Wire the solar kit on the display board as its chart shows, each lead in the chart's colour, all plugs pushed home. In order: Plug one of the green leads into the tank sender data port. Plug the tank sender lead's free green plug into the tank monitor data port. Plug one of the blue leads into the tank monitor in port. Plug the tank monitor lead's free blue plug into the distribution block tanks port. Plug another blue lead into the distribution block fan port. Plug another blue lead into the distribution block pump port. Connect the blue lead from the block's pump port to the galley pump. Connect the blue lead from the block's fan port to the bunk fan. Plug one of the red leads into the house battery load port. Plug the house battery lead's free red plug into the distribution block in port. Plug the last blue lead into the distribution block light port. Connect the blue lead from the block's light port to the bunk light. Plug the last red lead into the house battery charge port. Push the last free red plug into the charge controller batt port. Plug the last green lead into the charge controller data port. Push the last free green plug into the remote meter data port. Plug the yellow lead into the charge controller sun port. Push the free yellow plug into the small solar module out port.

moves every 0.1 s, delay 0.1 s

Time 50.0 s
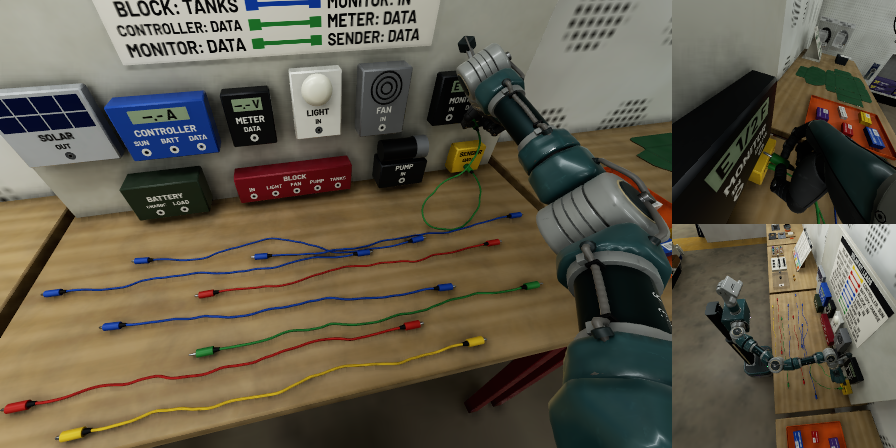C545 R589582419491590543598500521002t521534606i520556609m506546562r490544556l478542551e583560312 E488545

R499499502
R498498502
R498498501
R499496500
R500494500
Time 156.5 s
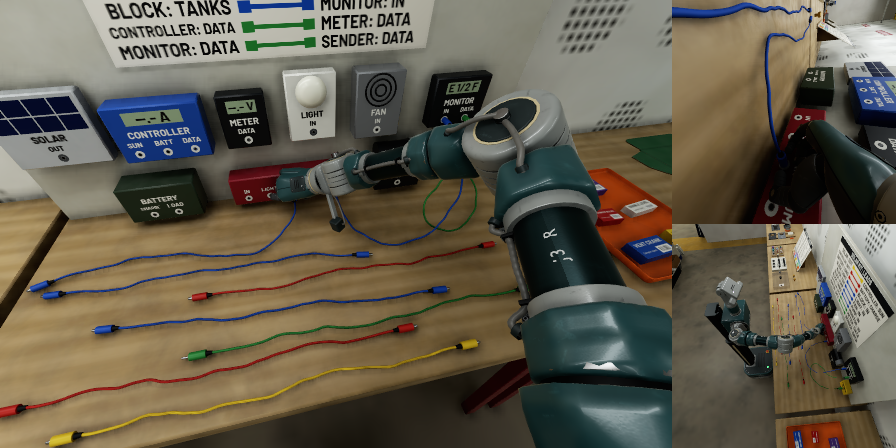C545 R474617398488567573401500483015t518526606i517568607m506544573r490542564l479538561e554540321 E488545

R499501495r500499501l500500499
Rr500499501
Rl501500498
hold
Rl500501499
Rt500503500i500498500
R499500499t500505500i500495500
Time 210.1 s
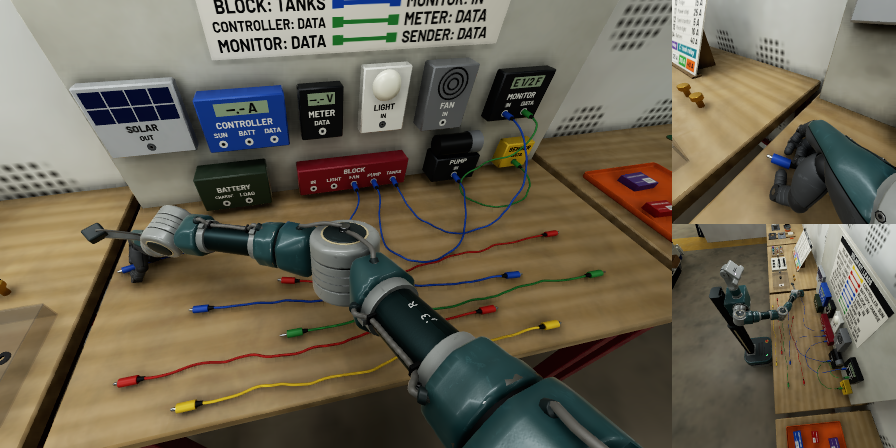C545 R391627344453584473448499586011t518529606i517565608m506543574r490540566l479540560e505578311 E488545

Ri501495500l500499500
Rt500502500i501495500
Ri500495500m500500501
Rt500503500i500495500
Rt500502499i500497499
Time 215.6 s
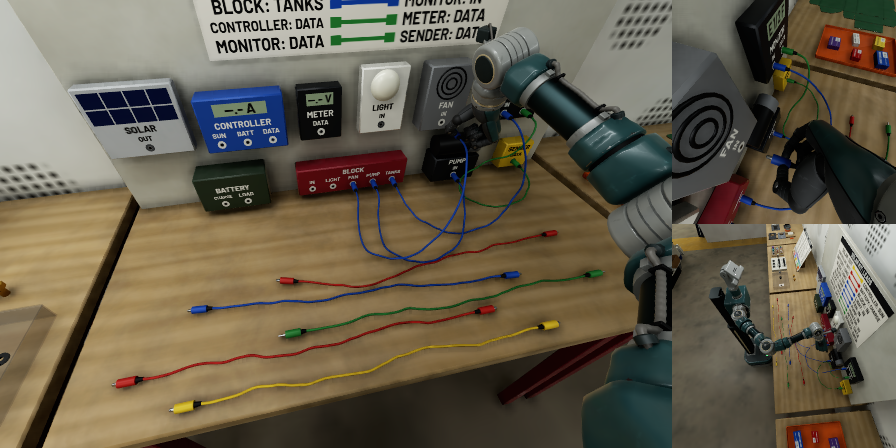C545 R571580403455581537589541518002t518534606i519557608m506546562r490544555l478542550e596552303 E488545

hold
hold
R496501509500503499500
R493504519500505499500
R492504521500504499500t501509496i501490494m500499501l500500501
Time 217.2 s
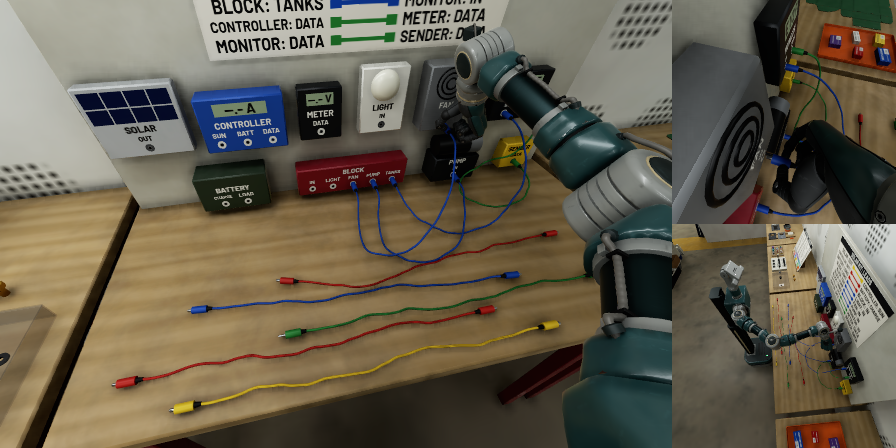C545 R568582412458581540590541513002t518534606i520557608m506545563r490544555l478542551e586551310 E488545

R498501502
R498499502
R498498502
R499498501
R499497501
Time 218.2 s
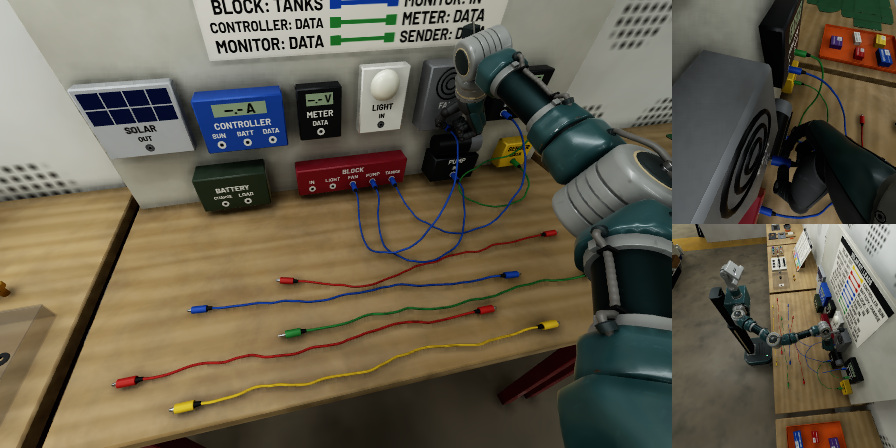C545 R568581415458581540590541513002t517534606i520557608m506545563r490543555l478542551e583551312 E488545

Rt504519489i503482488
Ri504482488
hold
hold
hold
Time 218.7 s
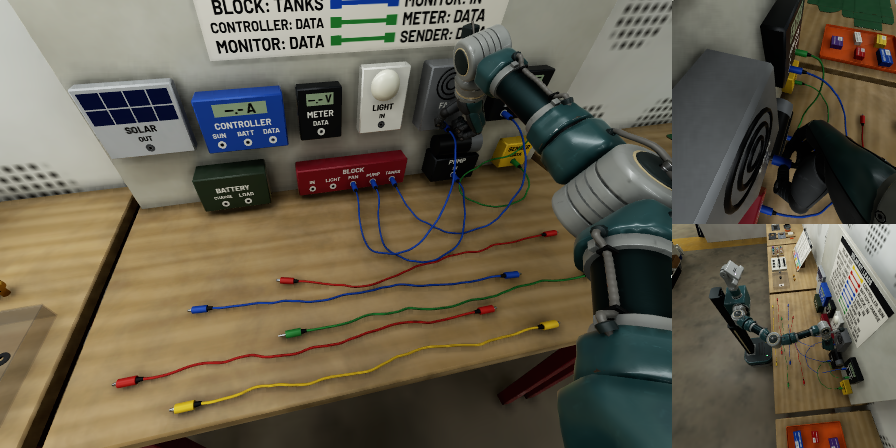C545 R568581415458581540590541513001t517534606i519557607m506545563r490543555l478542551e583551312 E488545

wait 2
R498499501
R497499503
R497498505
R497498507
R497498506
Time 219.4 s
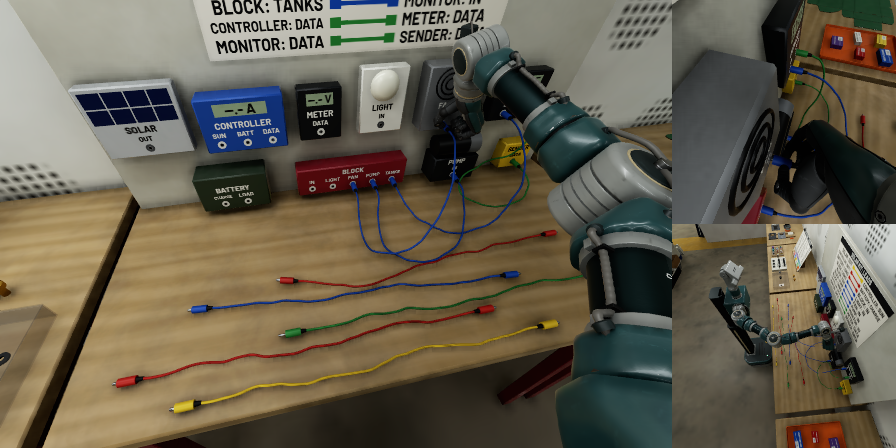C545 R568581416458581540590541513001t516535606i519557607m506545563r490543555l478542551e581550313 E488545

R497498505
R497499503
R497500504
hold
R497499505
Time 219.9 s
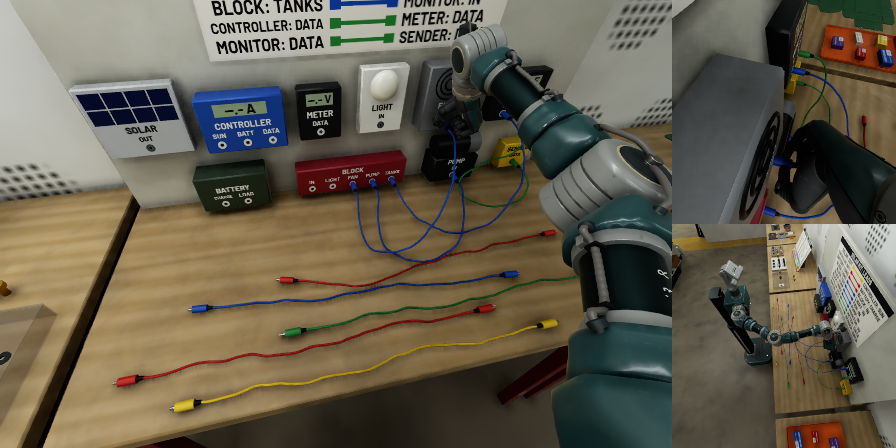C545 R568581418458581540590541512001t515535606i519557607m506545563r490543555l478542551e579550315 E488545

hold
hold
hold
R497499502t503511495i502489494
R498499500t500501500i500499500
R498500498t500499500i500501500
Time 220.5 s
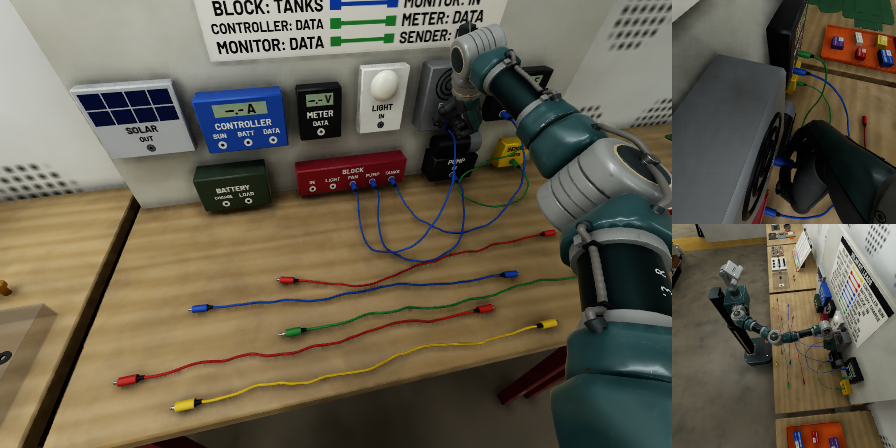C545 R568581418458581540590541512001t514535606i519557607m506545563r490543555l478542551e579550315 E488545

R498500496t501498500i500501500
Rt501497500i500501500
R500498495t500497500i500502500
R506490489t501492501i499509499m500499504r500499502l500499501e510494494
R514483483500499499500t502494501i499510499m500498507r500498506l501498505
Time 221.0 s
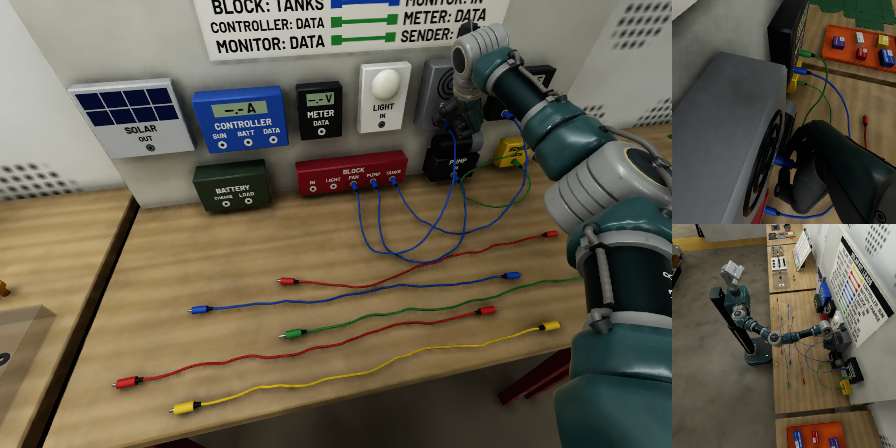C545 R568581416458581540590541513006t514532606i518560608m506545563r490543555l478542551e581550313 E488545

R519482480499495496500t502497500i499506500m500498507r500499504l500499504
R520488481497491492500t502500500i500501501m500500506r500497504l501498504
R518493485496488489500m500501504r500499505l501498503
R515497487495487488500i500499500m500501503l501499503
R514499487495486487500r500501503
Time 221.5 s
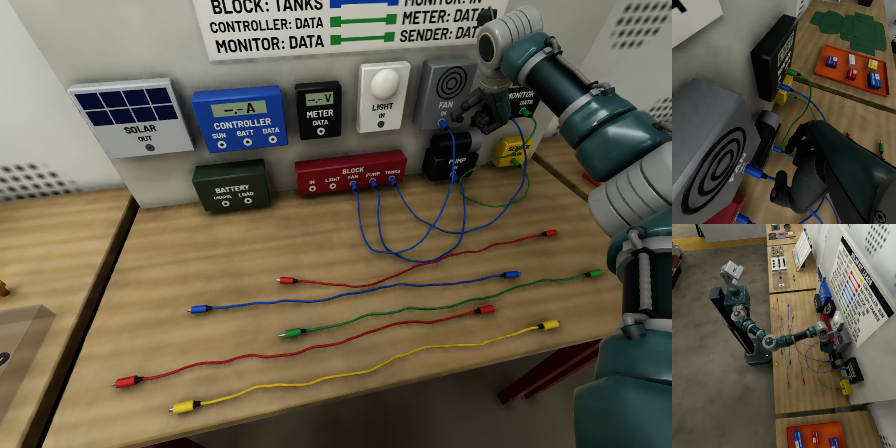C545 R577574408462587532592532522015t517526606i517568608m506543572r490539563l479539557e590547307 E488545

R515500487495486487500l500500501
R515502485495487488500r500500501l500500501
R515504484495487488500
R515504484496486487500
R515505485496486487500
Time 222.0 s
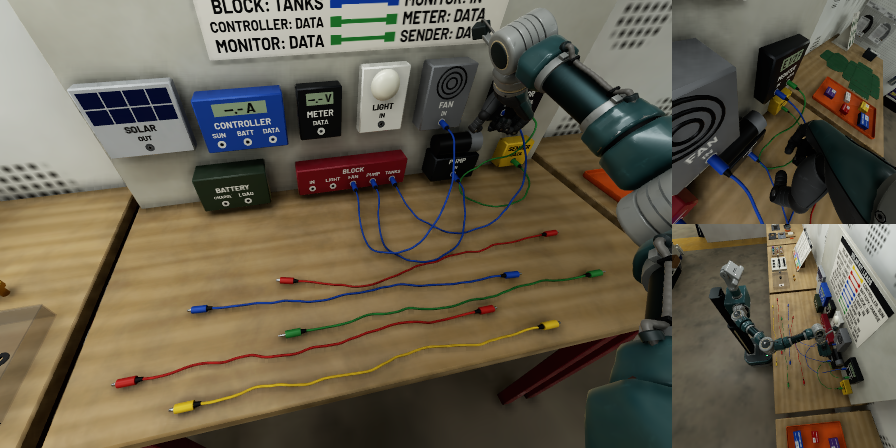C545 R586576400478596516589514543015t517526606i517568608m506544574r490540566l479539559e596547303 E488545

R515506485495487488500
R515507485495487488500
R515507485495487488500
R515508485495486488500
R515508486496486487500
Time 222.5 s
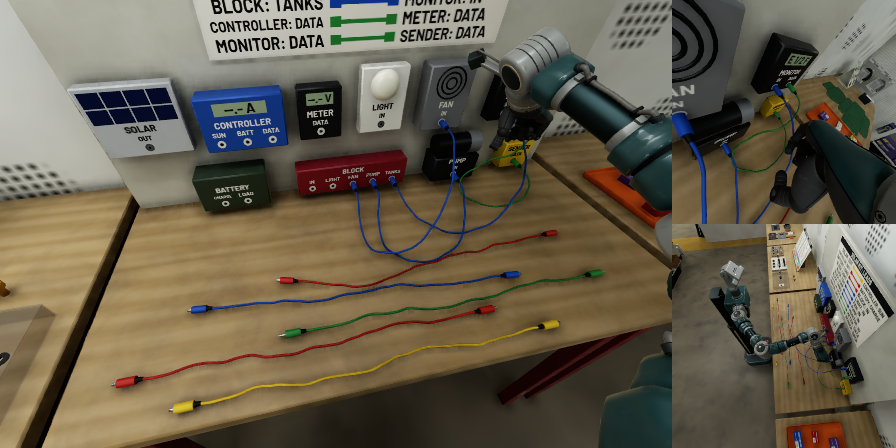C545 R596580392498600504577499564015t517526606i517568608m506544574r490540566l479539559e603548296 E488545

R515509486496487487500
R515510486495487488500
R514510486495486488500
R515510487496486488500e511500484
R515511487496487488500
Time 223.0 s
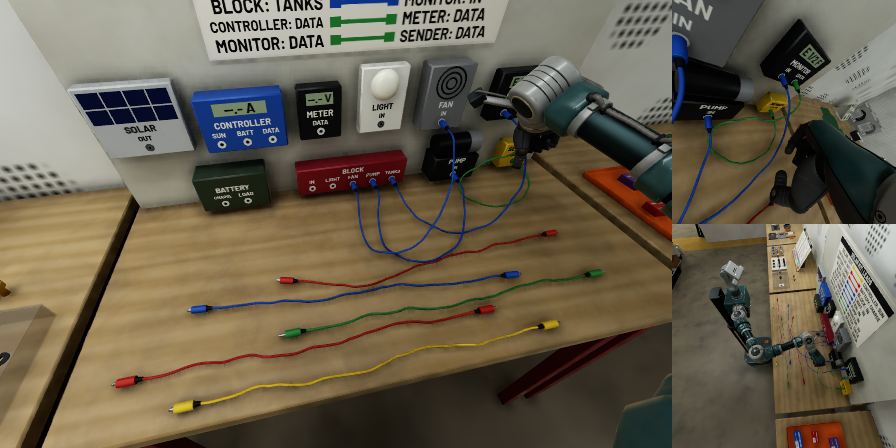C545 R605585385521598498557489581015t517526606i517568608m506544574r490540566l479539559e610550288 E488545

R515511487496487488500
R514513487495486488500
R514513487495486487500
R514513487496487487500
R514514488496487488500
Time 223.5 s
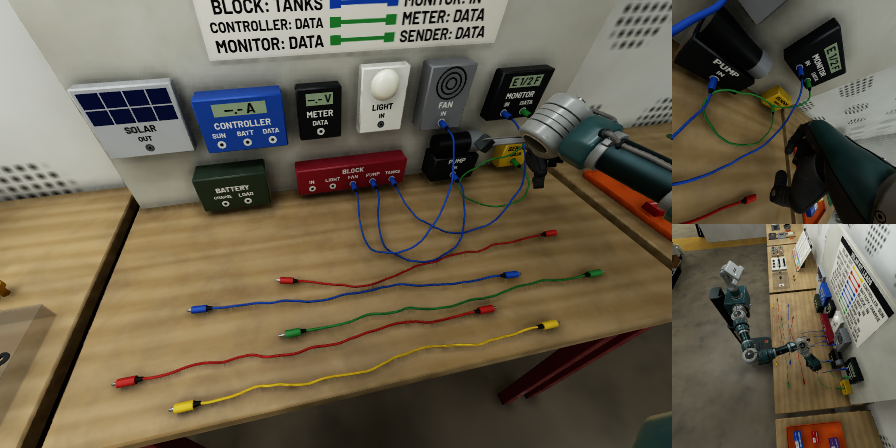C545 R614592379544590498532487594015t517526606i517568608m506544574r490540566l479539559e615551279 E488545

R514515488495486488500
R514515489495486488500
R514516489496487488500
R513517490496487488500
R512518490495486488500
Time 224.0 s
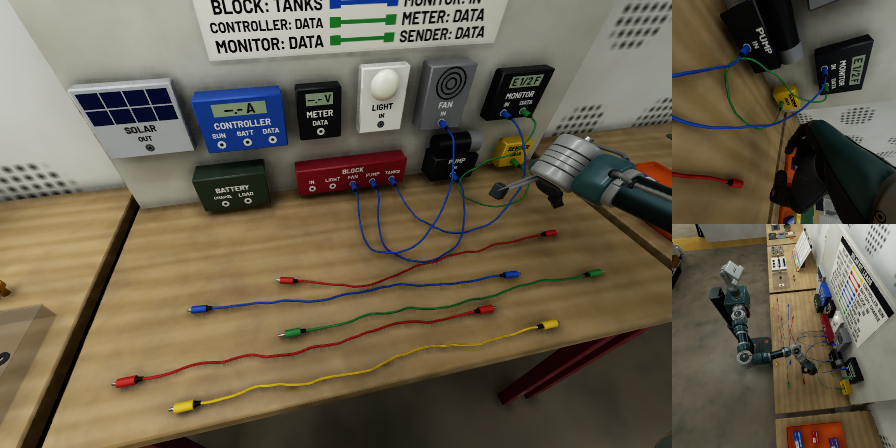C545 R622599375561579503507490599015t517526606i517568608m506544574r490540566l479539559e620553270 E488545

R511519491495486488500
R510522492496487488500
R507524494498491492500
R505524495499495496500
R503515497499498498500
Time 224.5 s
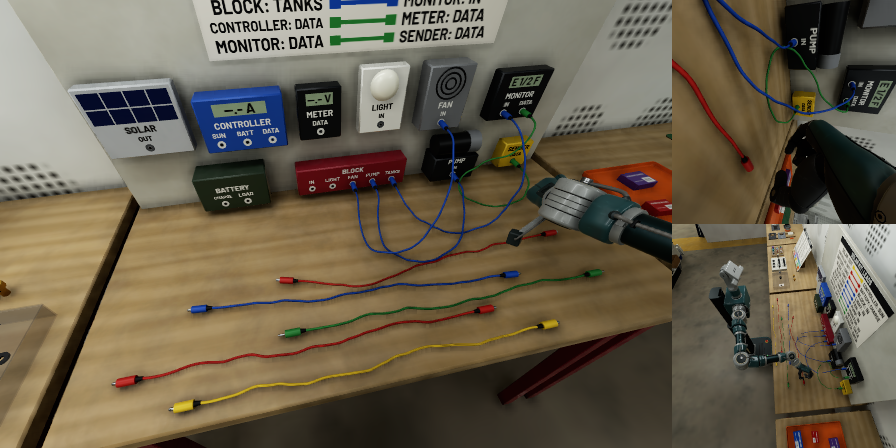C545 R629611371575564515481500598015t517526606i517568608m506544574r490540566l479539559e622554265 E488545

hold
hold
hold
hold
R503503497
R506508496501501500500
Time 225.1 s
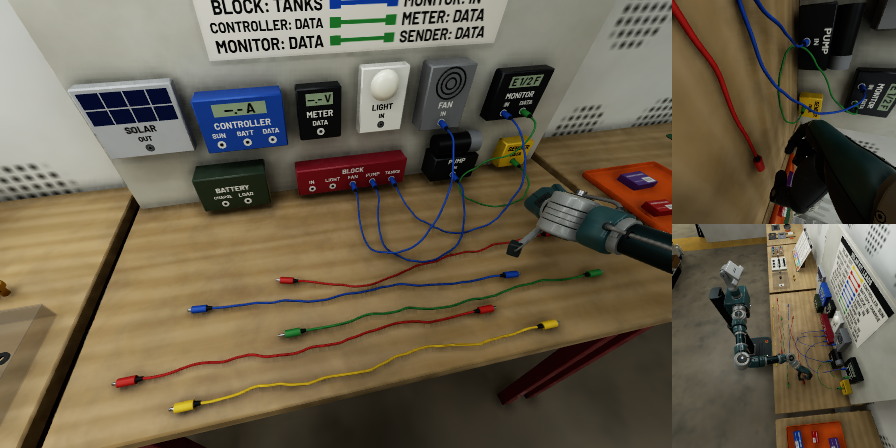C545 R630615371576563515479501598015t517526606i517568608m506544574r490540566l479539559e622555265 E488545

R507514495
R504518497501501500500
R501518498
R499515498
R499509498
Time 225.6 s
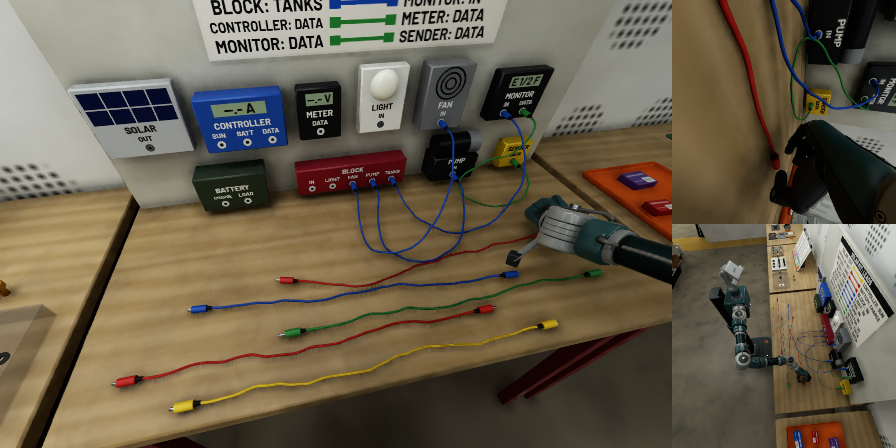C545 R633621369576563515481500598015t517526606i517568608m506544574r490540566l479539559e621556266 E488545

R500505499
hold
hold
Rt501502500i500497500
Rt501505500i501495500
hold
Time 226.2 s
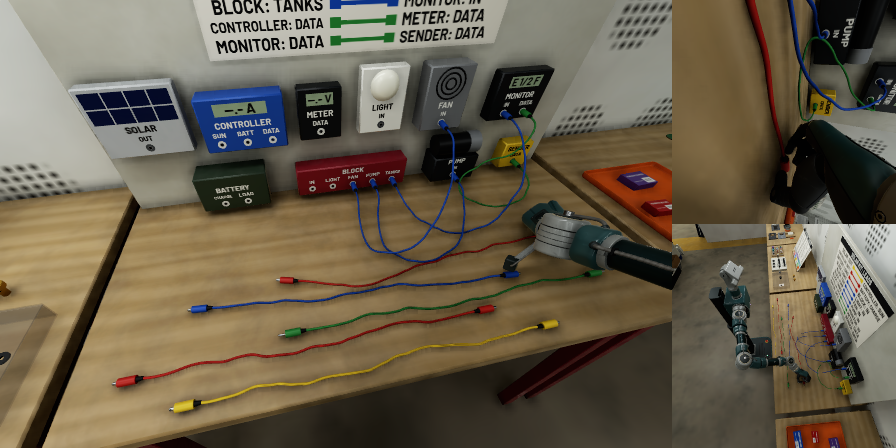C545 R633625370577563515481500598014t517526606i517567608m506544574r490540566l479539559e621556267 E488545

Ri501495500
R499500498i500495500
Rt500501500i500495500
Rt500502500i500495500
Rt500503500i500495500
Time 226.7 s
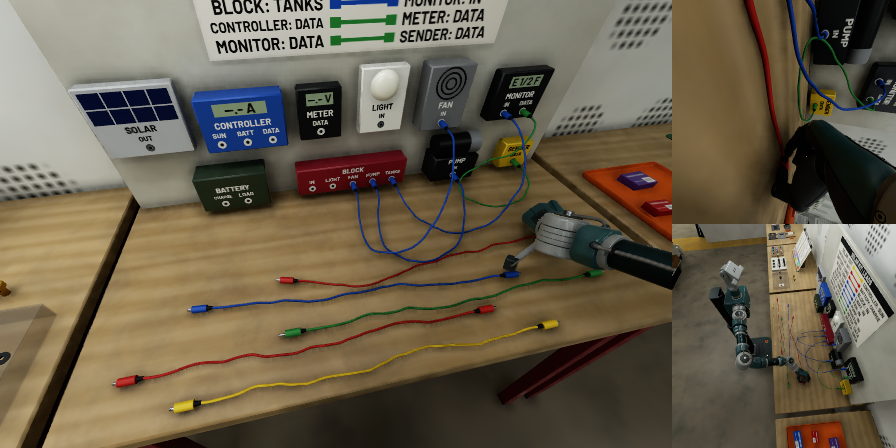C545 R633625370576563515481500598006t517531606i518561608m506544574r490540566l479539559e621556267 E488545

Rt501503500i501495500
Rt501502499i501497498
Rt501509495i502490494m500500498r500500498l500501498
Rt502516490i503484489m500500497r500500497l501500497
Rt502518489i504482488m500500497r500500497l501501497
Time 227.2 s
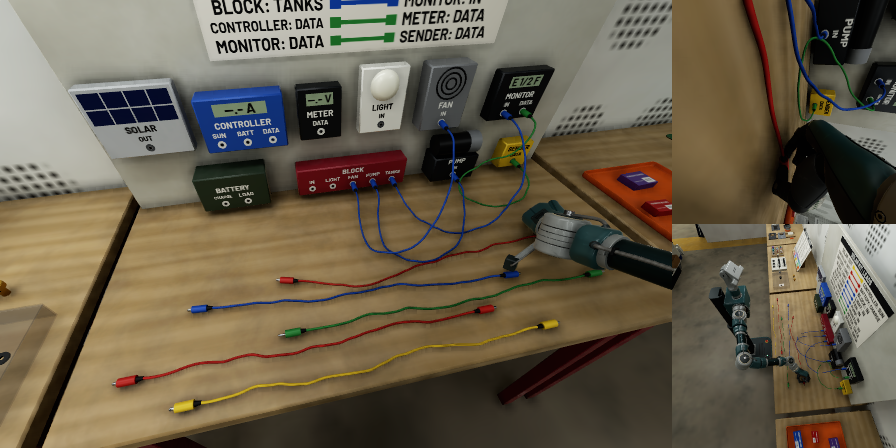C545 R633625370576563515481500598003t517534606i518558608m507544573r490540565l479539559e621556267 E488545

Rt502519489i504481488m500500497r500500497l501501498
Rm500500497r500500497l500500498
Rm500500497r500500497l500500498
Rm500500497r500500497l500500498
hold
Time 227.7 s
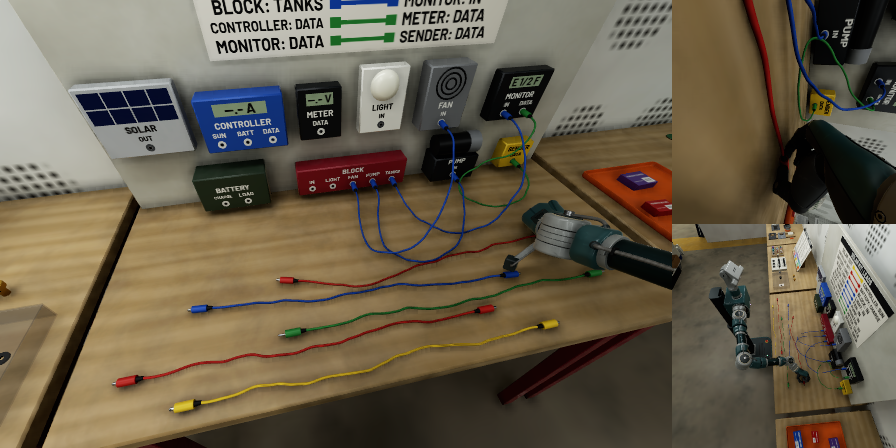C545 R633625370576563515481500598002t517534606i518559608m507544568r490540560l479540554e621556267 E488545

R500499499m500500497r500501498l500501498
R499488499
R498473499
R492457498t502515491i504484490m500501498r499501498l500501499
R484450497500499500500t501511494i502488493m500501498
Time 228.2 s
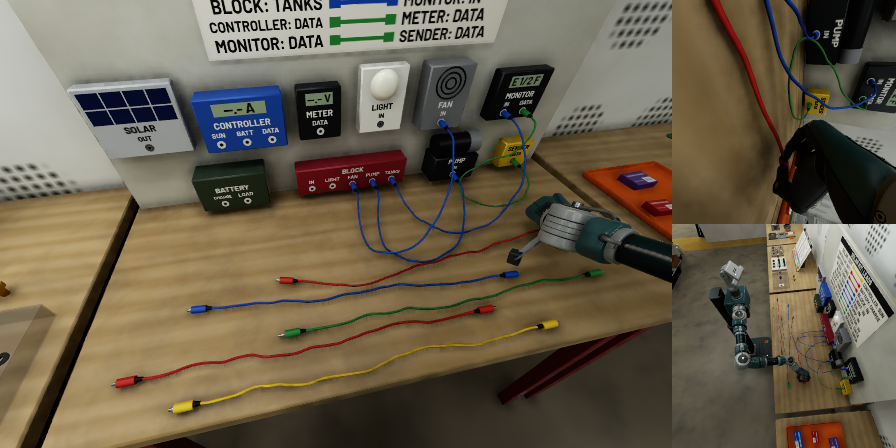C545 R632618369576563515481500598002t517534606i518558608m507544564r491541558l479541552e621555265 E488545

R473453496499495499500t501508495i502490494l500501499
R463460496498491498500t501511494i502489493r500502499
R455469496498488497500t501513493i503487492
R450477495497486497500t501515492i503485491
R447484495497486497500t502517490i504484489
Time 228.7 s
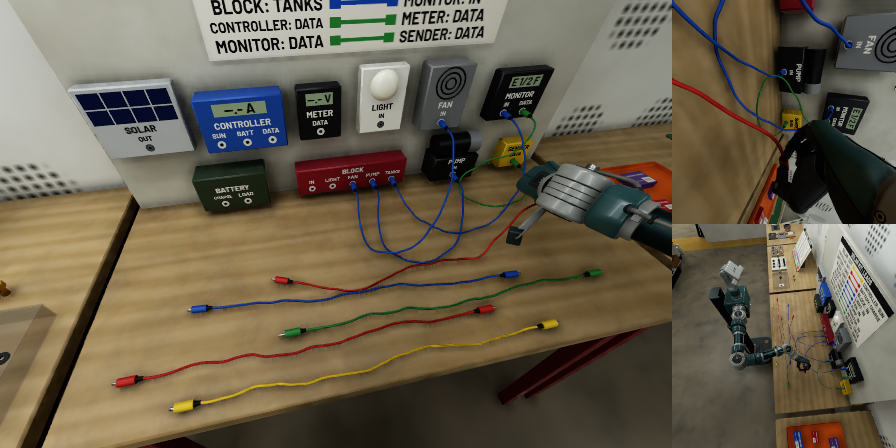C545 R617598368576561523469503595003t518534606i518558608m507545562r490543556l478542551e623553261 E488545

R446488495497486497500t502513493i503487492
R446491495497486497500t501510495i502490494
R446493495497486497500t501509496i502491495
R445495495497486497500
R445497495497486497500
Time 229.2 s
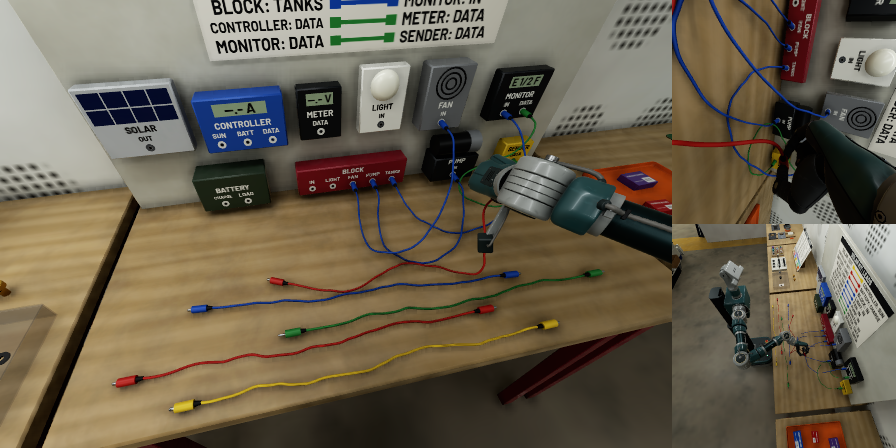C545 R586591367570558541444511582003t518534606i519558608m507545562r490543556l478542551e621553266 E488545

R445497496497486497500
R445498497497486497500
R445500497497486497500
R446500497497486497500
R446500497498486497500
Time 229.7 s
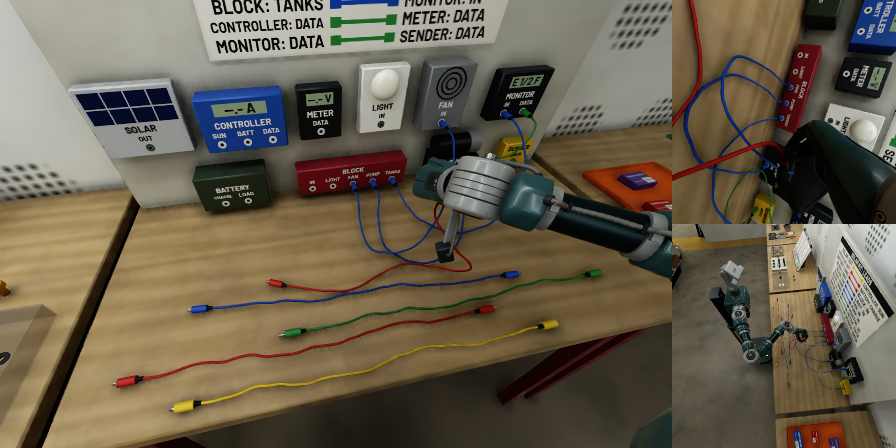C545 R556591366561557555425519564003t518534606i519558608m507545562r490543556l478542551e615555280 E488545

R445501497498486498500
R445503498497486497500
R446503499497486497500
R446504499497486497500
R446504499497486497500t501510495i502490494
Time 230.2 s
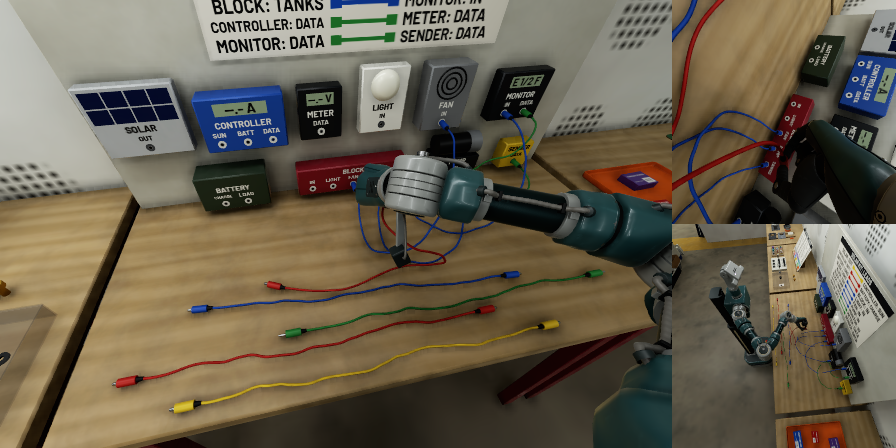C545 R527592366549557566413527542003t518534606i519558608m507545562r490543556l478542551e603558297 E488545

R446505499497486497500t501512494i502488493
R446505500498486498500t501514493i502486491
R447506501498486498500t502516491i503484489
R447507502497486497500t502517490i503483488
R447507503497485497500t503519489i504481487
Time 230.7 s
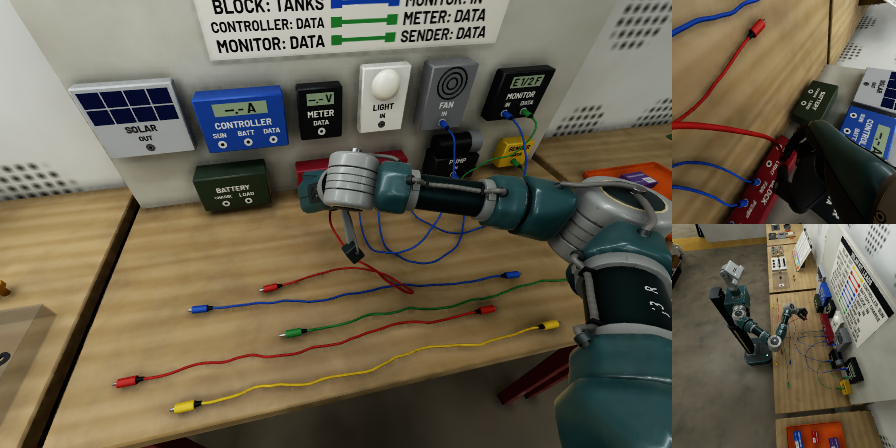C545 R501595367536558573407532519003t517534606i519558608m507545562r490543556l478542551e585560311 E488545

R447507504497485497500
R447508505498486497500
R447510506498486498500
R448512509497486498500
R450513512498488498500e456463511
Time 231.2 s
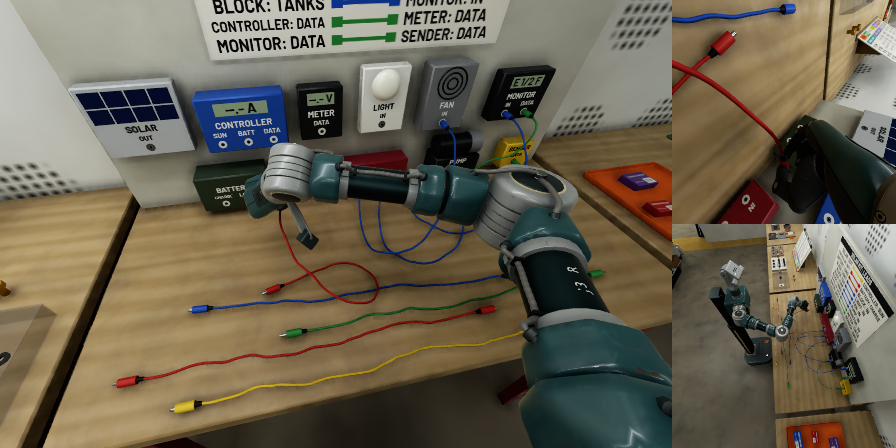C545 R469601370518561577408539490003t518534607i518558608m507545562r490543556l478542551e563562320 E488545

R454515516499493499500e453465509
R461513520
R473517516
R487509513
R496505507
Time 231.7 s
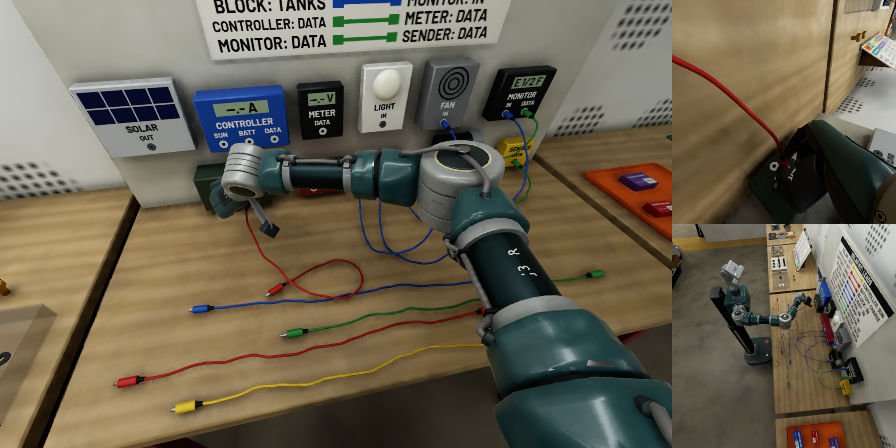C545 R450608379512562577410540482003t518534607i518558608m507545562r490543556l478542551e542555323 E488545

R499502502t501518489i504483488
R499500500t501513492i503487491
Rt500509495i502491494m500501499
hold
hold
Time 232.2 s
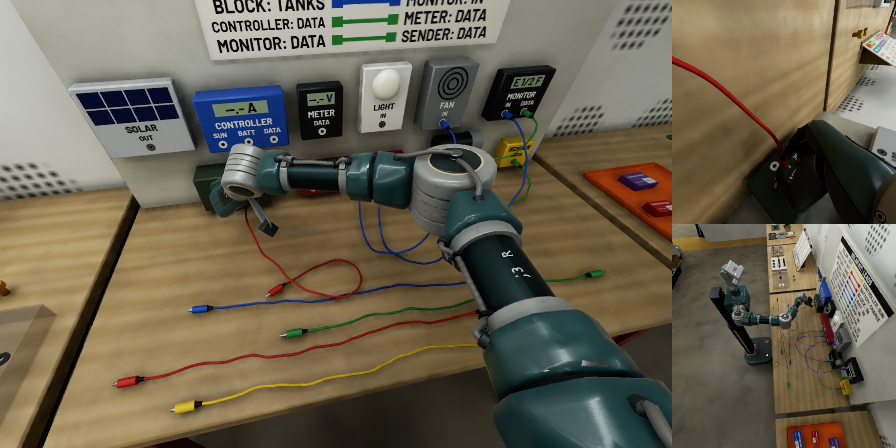C545 R449609381512562577410540482003t518534606i518558608m507545562r490543556l478542551e539556323 E488545

Rm500500501
hold
hold
R500510503500498499500
R500520507501496499500
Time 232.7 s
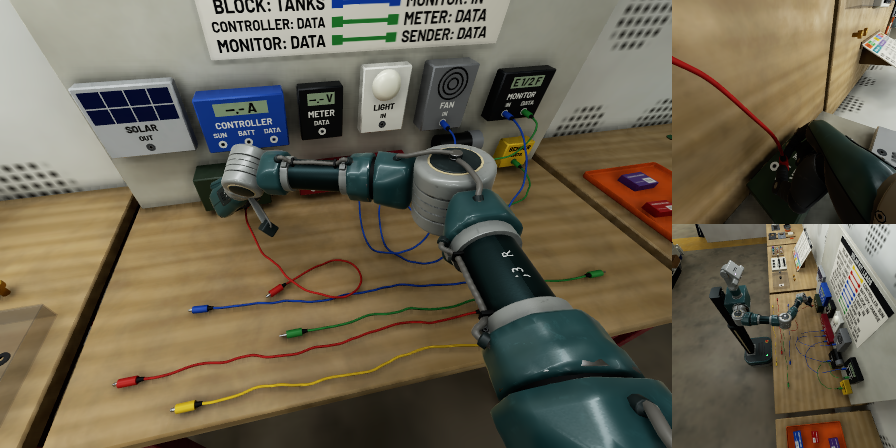C545 R449610381512562578410540482003t518534606i518558608m507546562r490543556l478542551e540556323 E488545

R498520508
R497512508
R497505505
R498502502
hold
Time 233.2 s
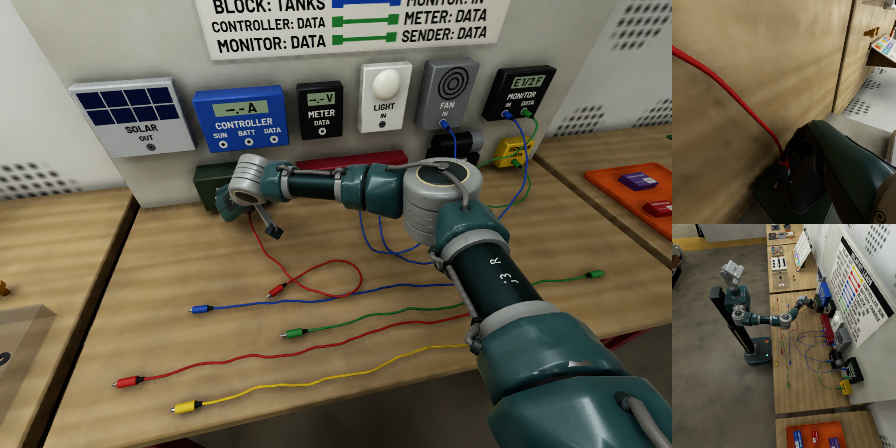C545 R448617386510561578411541479003t518534606i518558608m507546562r490543556l478542551e537561322 E488545

hold
hold
hold
hold
hold
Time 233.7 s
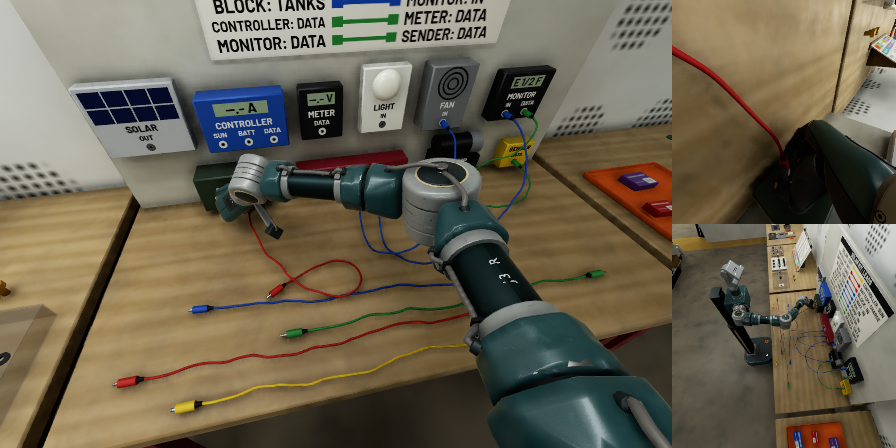C545 R448617386510561578411541479003t518534606i518558608m507546562r490543556l478542551e537561322 E488545

hold
R499500499
R499500500
R498500502
R497501503
R497501503
R498499503
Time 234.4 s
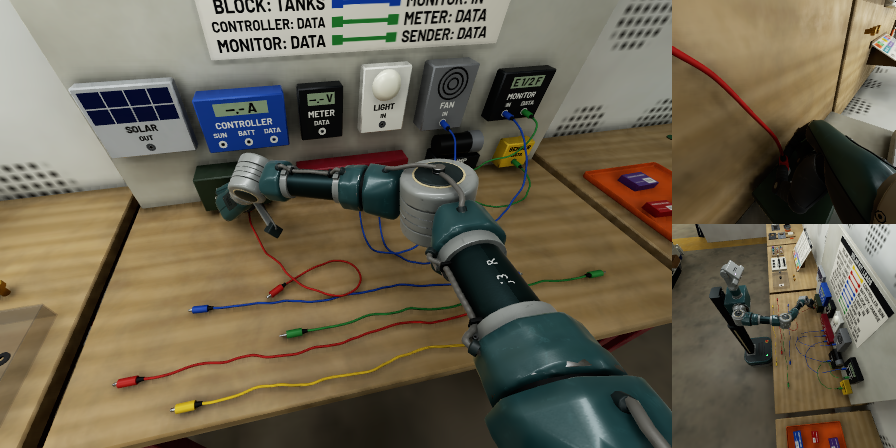C545 R448617387510561578411541479003t518534606i518558608m507546562r490543556l478542551e536561322 E488545

R499498503
R499498504t500510495i502489494
R499498505t500512494i502488493
R499499506t500514493i503486492
R499499506t500516491i503484490
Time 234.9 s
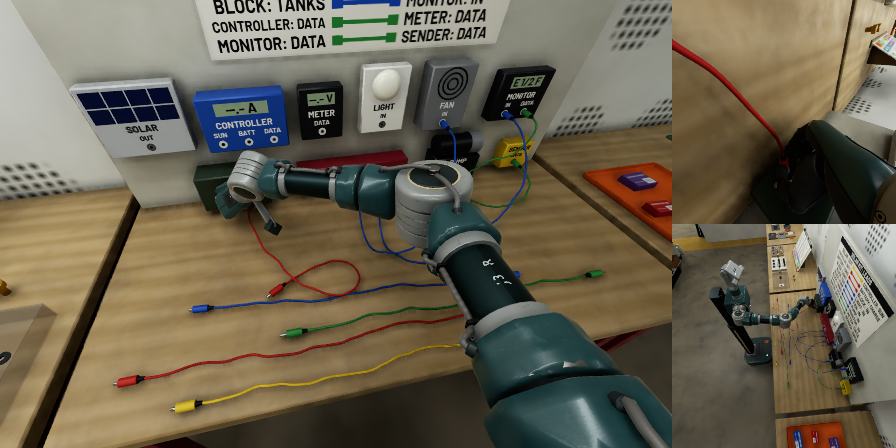C545 R447617389510562578411541479003t518534606i518558608m507546562r490543556l478542551e534562323 E488545

R499499506t501518490i504483489
R499499506t501519489i504481488
R499499506
R499499507
R500500506500500499500i504482488
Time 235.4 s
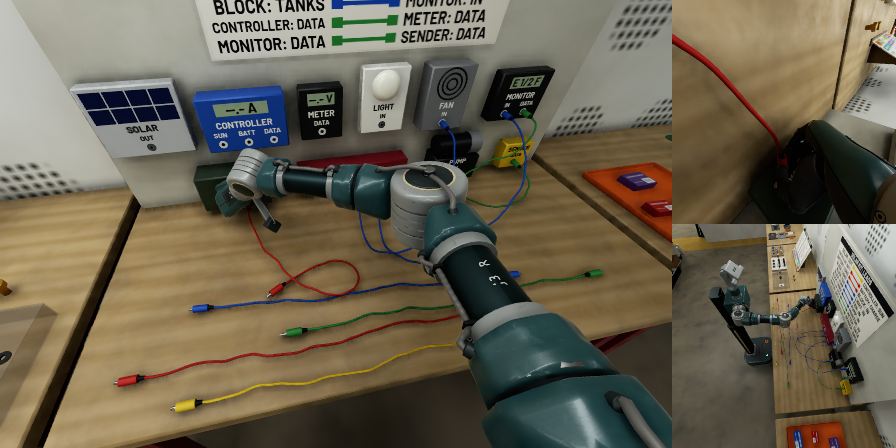C545 R446617391510562578411541479003t518534606i519558607m507546562r490543556l478542551e532562323 E488545

R500501505
R500501505500500500500
R500500506
hold
hold
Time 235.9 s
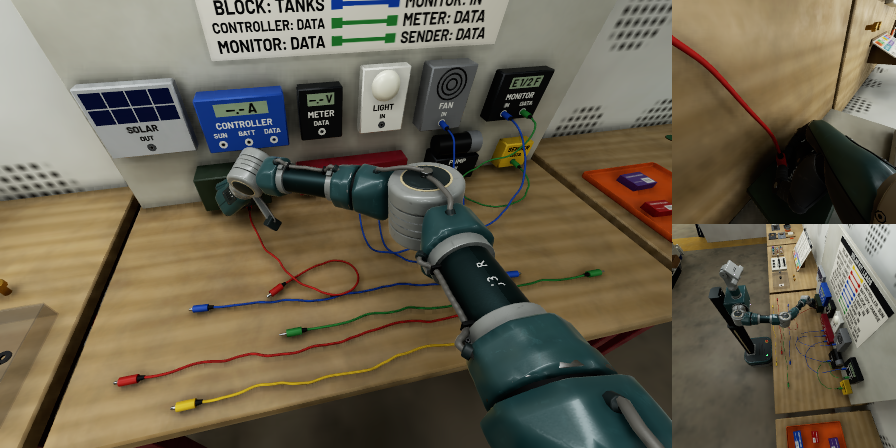C545 R446617392509562578411541478003t518534606i518557607m507546562r490543556l478542550e532562323 E488545

hold
R500500505
R501500503
R501500500
R502500498500501500500
R501500498504499501500
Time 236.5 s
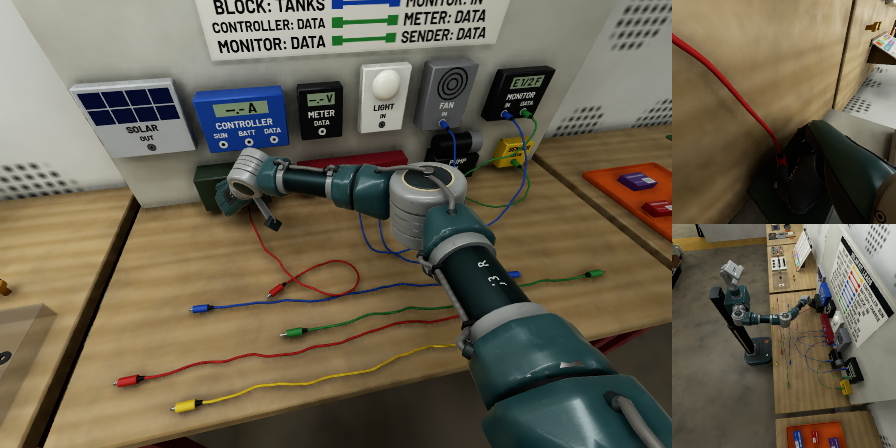C545 R446617391509561579411541478003t518534606i518557608m507546562r490543556l478542550e532562323 E488545

R501500498507497501500e507499501
R500499499505497501500
R500499501502499500500
R499499502
R499499504
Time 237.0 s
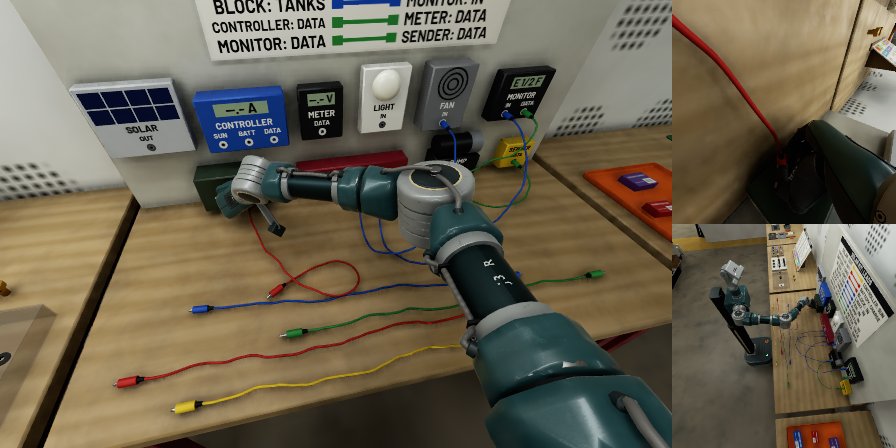C545 R446617391506556583411541479003t518534607i518558608m507546562r490543556l478542550e535562323 E488545

R499498504
R499498505
R499499505
R499501505
R499501506
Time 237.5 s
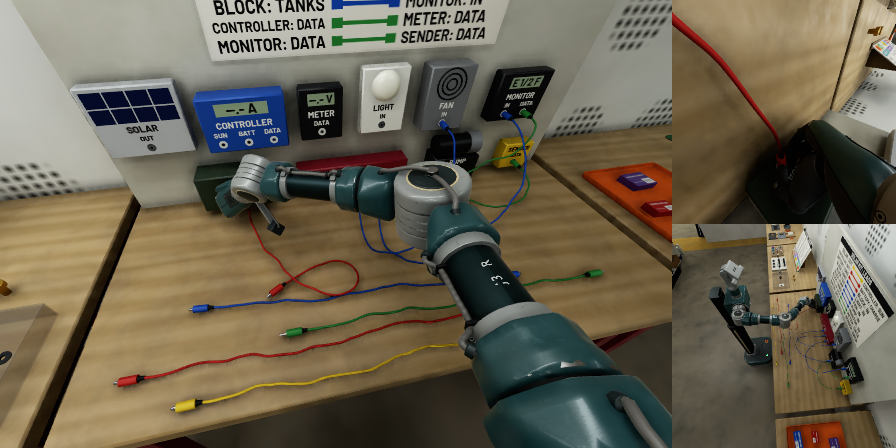C545 R446617392506556583411541478003t518534606i518557607m507546562r490543556l478542550e534562323 E488545

R499500507
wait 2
R500500506
hold
Rt501515492i503486492
R500500504t500505498i501495498
R501500501t500499500i500501500
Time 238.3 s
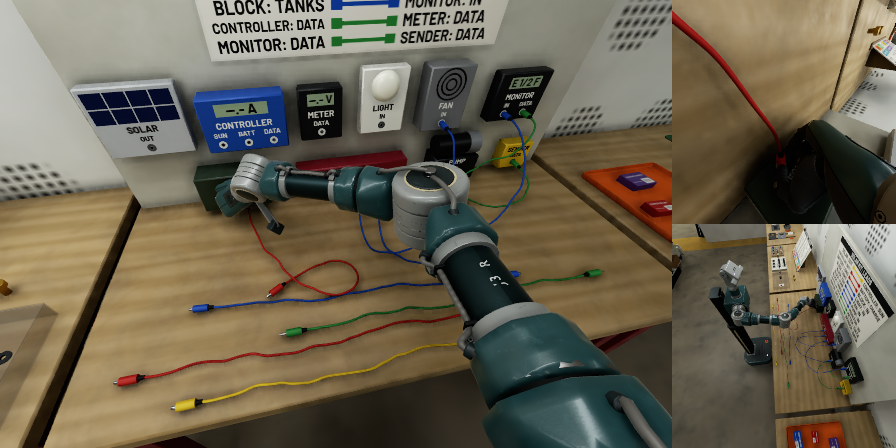C545 R445617393506556583411541478003t519534606i519557607m507546562r490543556l478542550e533562323 E488545

R501501499
R502501497t500497500i500502500
R502500496t500497501i500503500
R500498495t499494500i499507500m500499502r500499501l500499501
R500491486t499495500i499509500m500498506r500499502l501497503
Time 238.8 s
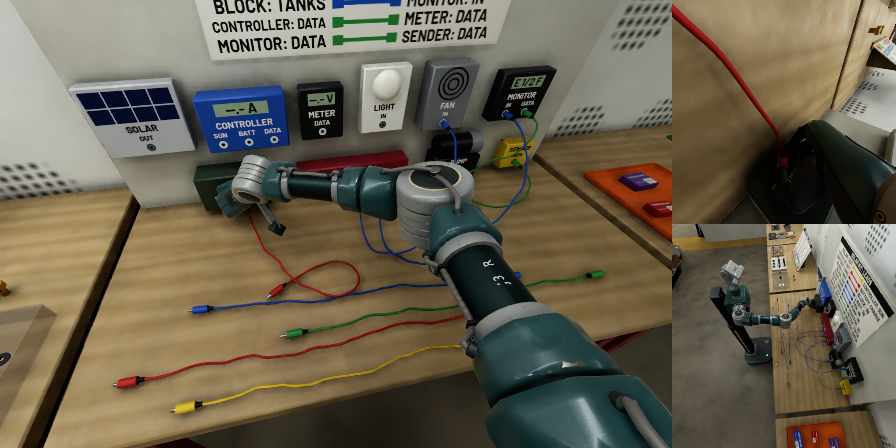C545 R447617391506556583411541479007t519531606i518560607m507546562r490543556l478542550e535562322 E488545

R501484478500501501500t499497500i499506500m500498507r500498506l500499504
R502481476495504503500m500499507r500499504l500499503
R503483479490508505500t499500500m500500505r500499506l500499505
R503484483487510506500m500500504r500499505l501499504
R504485485487510507500l501500504
